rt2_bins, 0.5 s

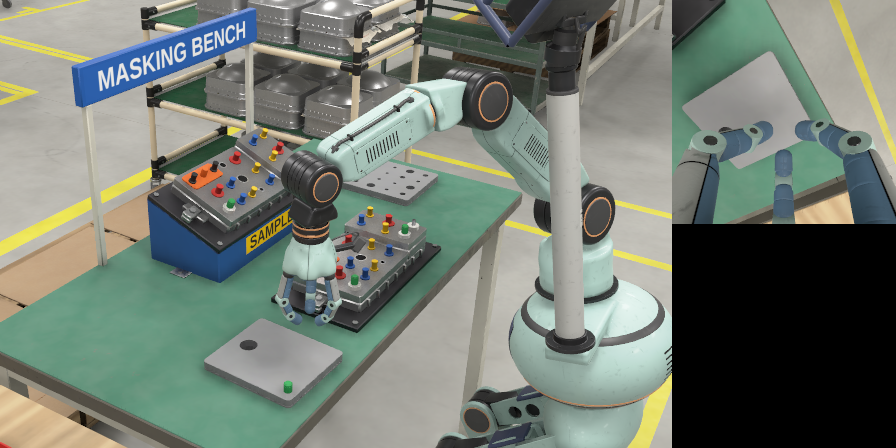R 251 530 137, 0 -1 -100, -46 89 -1, 26, tips 0 -21 147, 18 10 147, -18 10 147. Base. Camera -379 1573 949, 43 -77 -46, -86 -51 4

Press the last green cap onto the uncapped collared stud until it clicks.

0 125 175 80 128 128 132 209 128 128 128 128 128 128 128 128 128 128 128 128
